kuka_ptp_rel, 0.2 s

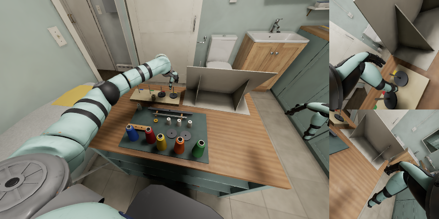R joints 101 95 -92 123 -121 60 -146, 487 -292 232, 0 0 -100, 99 15 0, 81, tips 13 -10 103, 18 89 104, 3 90 105. L joints 77 42 -56 59 81 -67 39, 707 207 137, 0 0 -100, -98 19 0, 66, tips 13 0 104, 18 -78 105, 3 -79 105. Torso joints 235. Base. Camera 142 29 558, 61 27 -74, 36 -93 -5

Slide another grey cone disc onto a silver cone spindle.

L: PTP_REL {A1 -3.76, A2 5.98, A3 0.15, A4 15.03, A5 -0.60, A6 -1.84, A7 5.18}
L: GRIP(66.2)
